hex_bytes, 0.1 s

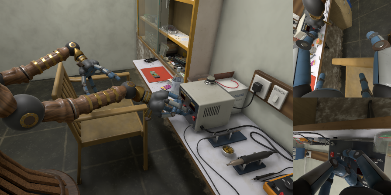R 179 535 694, 92 36 -11, 32 -59 74, 0, tips 0 34 115, 16 0 181, 0 -7 139, -17 0 181. L -238 517 908, 65 62 -45, -60 4 -80, 195, tips 0 110 179, 110 0 179, 0 -110 179, -110 0 179. Camera 609, 0 55 84, 100 0 0

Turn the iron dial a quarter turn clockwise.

800800800806843863FFF800800800800800800800800800800800800800800800800800800000800800800800800800800800800800800800
